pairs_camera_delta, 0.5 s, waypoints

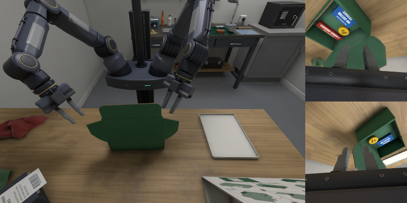R -287 59 519, 49 74 45, 52 -67 53, 30. L 62 25 548, -39 87 32, 72 50 -48, 30. Base. Camera 1422, -2 -76 -65

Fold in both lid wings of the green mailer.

R: position x=+18 y=+14 z=-35 rotation rx=-11.5 ry=-13.1 rz=-26.6 | L: position x=+60 y=+21 z=-56 rotation rx=-7.4 ry=+23.8 rz=+29.9 | base forward=+0 left=+0 turn_left=+0.0
